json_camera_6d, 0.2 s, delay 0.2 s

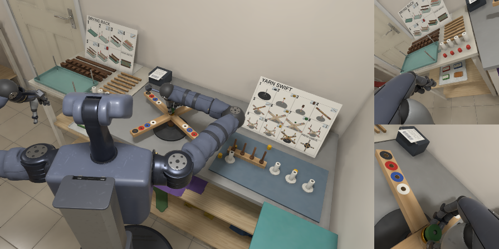R -81 -76 1329, -8 72 69, 33 -63 70, 22, tips 13 29 124, 23 66 125, 6 65 125, -10 41 57, -21 41 52. L -630 -55 1102, -7 72 69, -1 69 -72, 96, tips 15 12 123, 21 -106 124, 4 -106 125, -13 -107 122, -28 -104 102. Base. Camera 1009, 7 -72 -69
{"right": {"position": [-0.081, -0.076, 1.329], "rotation": [-0.942, -0.277, 0.188, 0.326, -0.632, 0.703], "gripper": 0.022, "thumb": [0.013, 0.029, 0.124], "index": [0.023, 0.066, 0.125], "middle": [0.006, 0.065, 0.125], "ring": [-0.010, 0.041, 0.057], "little": [-0.021, 0.041, 0.052]}, "left": {"position": [-0.630, -0.055, 1.102], "rotation": [0.998, 0.056, 0.039, -0.011, 0.694, -0.720], "gripper": 0.096, "thumb": [0.015, 0.012, 0.123], "index": [0.021, -0.106, 0.124], "middle": [0.004, -0.106, 0.125], "ring": [-0.013, -0.107, 0.122], "little": [-0.028, -0.104, 0.102]}, "base": [0.000, 0.000, 0.000]}

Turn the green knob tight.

{"right": {"position": [-0.082, -0.078, 1.330], "rotation": [-0.672, -0.545, 0.502, 0.738, -0.432, 0.518], "gripper": 0.026, "thumb": [0.014, 0.026, 0.124], "index": [0.024, 0.069, 0.125], "middle": [0.006, 0.068, 0.125], "ring": [-0.010, 0.041, 0.058], "little": [-0.021, 0.041, 0.052]}, "left": {"position": [-0.630, -0.055, 1.102], "rotation": [0.998, 0.056, 0.038, -0.011, 0.694, -0.720], "gripper": 0.096, "thumb": [0.015, 0.012, 0.123], "index": [0.021, -0.106, 0.124], "middle": [0.004, -0.106, 0.125], "ring": [-0.013, -0.107, 0.122], "little": [-0.028, -0.104, 0.102]}, "base": [0.000, 0.000, 0.000]}
